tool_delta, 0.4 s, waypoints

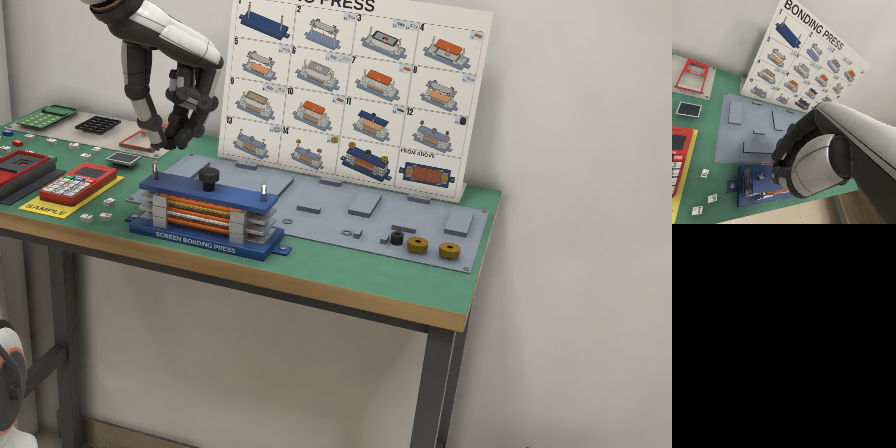R -195 388 1060, 1 100 0, 73 0 68, 7, tips 21 53 176, 33 81 178, 9 81 178, -14 60 80, -31 59 72. Base. Camera 523, 4 43 90, 100 -9 0

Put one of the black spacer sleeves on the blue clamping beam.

R511485516501501498493t500509497i499495498m500496498r500500500l501500500 B500500500
